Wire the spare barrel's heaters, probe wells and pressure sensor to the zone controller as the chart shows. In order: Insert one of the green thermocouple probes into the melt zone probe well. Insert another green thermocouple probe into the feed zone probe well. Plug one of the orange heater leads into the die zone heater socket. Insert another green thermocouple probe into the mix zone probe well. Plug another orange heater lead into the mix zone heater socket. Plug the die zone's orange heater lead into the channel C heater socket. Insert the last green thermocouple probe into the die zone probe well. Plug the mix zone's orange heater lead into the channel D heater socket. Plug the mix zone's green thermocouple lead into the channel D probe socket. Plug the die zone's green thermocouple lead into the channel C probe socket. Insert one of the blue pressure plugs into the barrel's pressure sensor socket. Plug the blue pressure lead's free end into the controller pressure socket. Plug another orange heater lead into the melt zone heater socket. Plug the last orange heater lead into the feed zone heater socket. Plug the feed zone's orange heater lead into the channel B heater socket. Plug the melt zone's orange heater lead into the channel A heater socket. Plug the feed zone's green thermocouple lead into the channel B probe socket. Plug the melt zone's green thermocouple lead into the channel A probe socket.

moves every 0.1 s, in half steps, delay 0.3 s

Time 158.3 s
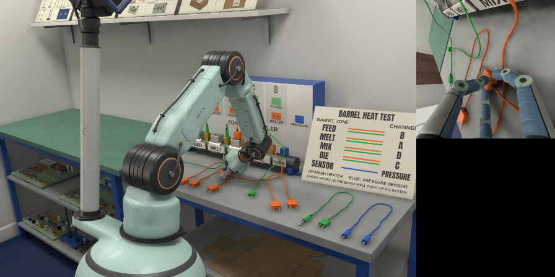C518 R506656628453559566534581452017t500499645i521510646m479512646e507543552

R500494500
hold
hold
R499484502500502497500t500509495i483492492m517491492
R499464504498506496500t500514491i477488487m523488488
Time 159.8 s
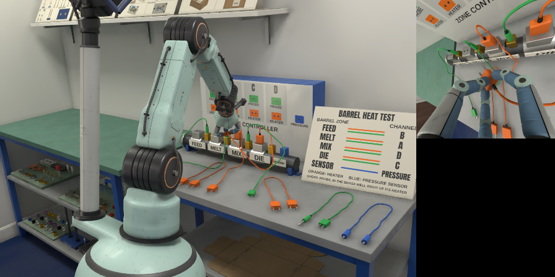C518 R511618645507570571510570429015t500500644i520510646m479511646e481518538

R522478551511542499500
R536474578520556499500
R545480594527562499500
R550496593528560498500
R550508583527548497500
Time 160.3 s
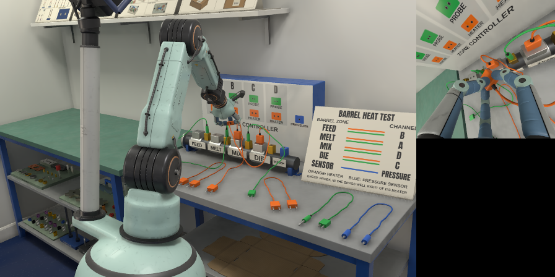C518 R518611659536563569484577438015t500501644i520509646m479511646e478522546

R546516569521532497500
R536516550515518497500
R525512532t500519486i467484478m533483478
R513506516504502498500
R506502505
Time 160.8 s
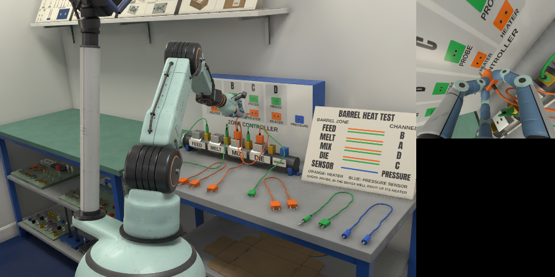C518 R531613678561550561465587464015t500501644i520509646m479511646e478539564

hold
hold
hold
R503500503
R507502504499500502500
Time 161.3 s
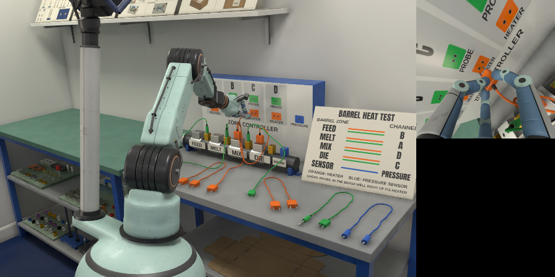C518 R532613680562548562466588466015t500501644i520509646m479511646e479542566

R512502505496498502500
R515500507495498503500
R515500510
R512500510
R508500509
R505500507i467485478
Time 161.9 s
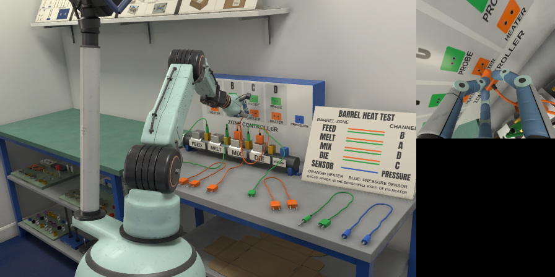C518 R535614682561551561464586463015t500501644i520509646m479511646e480544567

hold
R503500503
hold
hold
R506500508
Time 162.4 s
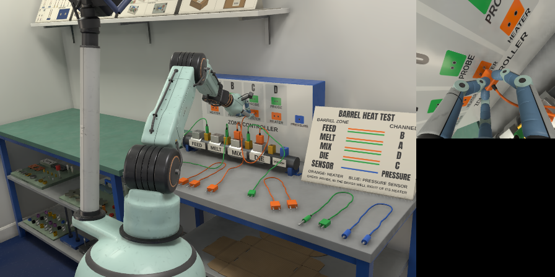C518 R537614683561551561464586463015t500501643i520510646m479511646e481545568

R510502513
R516502519t500517488
R516504519
R516504519
R516504519i466485477m534483477
R515506516
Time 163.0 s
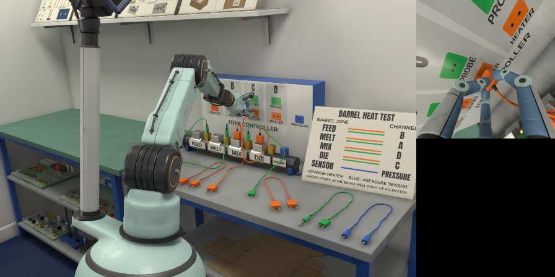C518 R538614685561551561464586463016t500503642i520510646m479511646e482548569

R508506509t500516487i468483478m532482479
R505506507
R502506501
hold
hold
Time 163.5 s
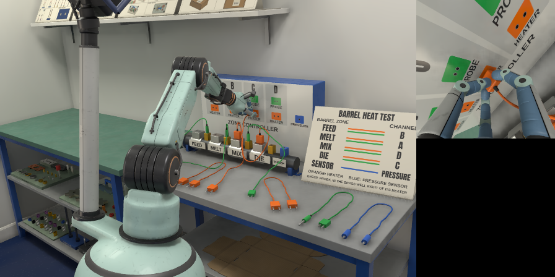C518 R539613686561552561464586463016t500503642i520510646m480511646e482549570

R502504501
R500504500
hold
R502504501t500514490i475488486m525488486
Rt500505497i491496496m509496496
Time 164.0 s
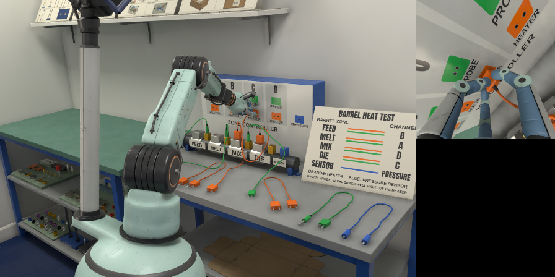C518 R539614686561551561464586463016t500503643i520509646m479510646e482548569

Rt500499500i501501500m499501500
Rt500497500i502502500m498501500
Rt500495500i504502500m497502500
Rt500473502i514510500m486509500
R500502503t500463502i515511500m483512500
Rt500472502i508507500m490507500
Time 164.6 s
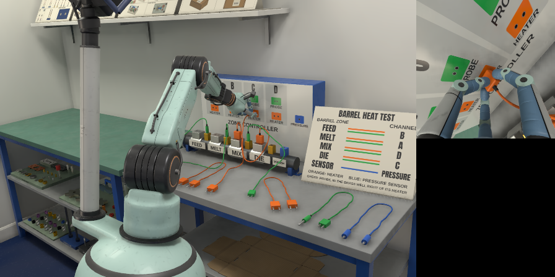C518 R539614686561551561464586463019t500499643i523510646m476511646e482548570

Rt500489501i499501500m500501500
Rt500492503i494497500m507497500
Rt500491503i494497500m508496500
Rt500490504
Rt500489504
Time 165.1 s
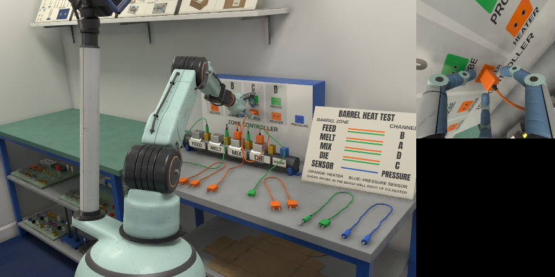C518 R539614686561551561464586463053t500472644i532518646m466519646e482549570

Rt500488504
Rt500487504
Rt500486504
Rt500485504
Rt500485504
Rt500484504
R505498504t500483504
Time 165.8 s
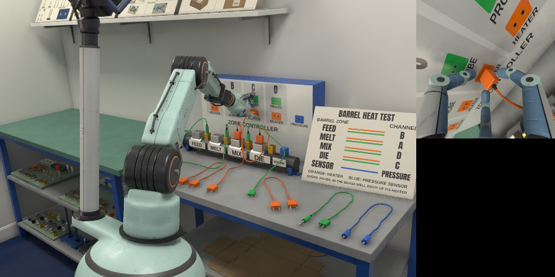C518 R539614686561551561464586463047t500471645i528516646m471517646e482548570

R500494500
R494486492t500482503
R480476477t500483503
R464468462499500502500t500488502
R450466441496498502500t500504499
R446468425492494501500t500508498i499500500m501499500
R450476407486486498500t500510497
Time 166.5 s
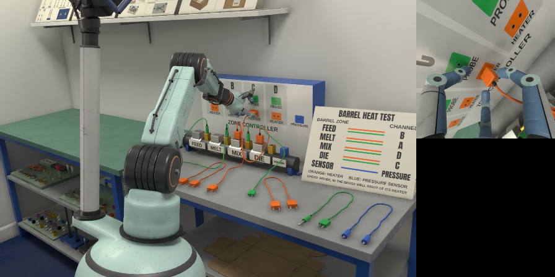C518 R535611682561551561464586463058t500454649i528516646m471517646e479541565

R462486394478480495500t500509498i498499500m502499500
R477496383474472491500
R491502379474468488500t500505500i498499500m502499500
R502506378472466487500t500500501i500499500m500500501
R513510377471464485500t500505499i493496498m507496498
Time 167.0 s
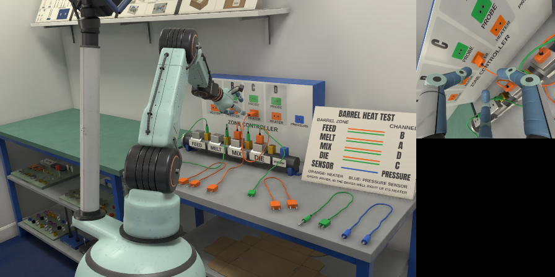C518 R523604659555556562473582450049t500466646i527516646m473516646e476521544

R521514378472464484500t500503500i499499500m502499500
R526516380472464484500t500508498i492496498m508495497
R531520381471464485500t500501500i501501501m499501501
R535522382469466487500t500504499i495497499m505497499
R539526384466466487500t500498501i502501501m497502501
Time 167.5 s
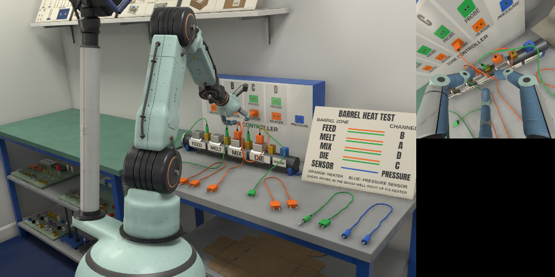C518 R524605630544564563500570429039t500471646i523513645m477513646e475511525

R542530383466468487500t500503500i496498499m504498499
R545532386464468490500t500498501i502501501m498501501
R547532387462468492500t500503499i496497499m505497499
R550536387460470495500t500500501i503501501m498501501
R550536390459472496500
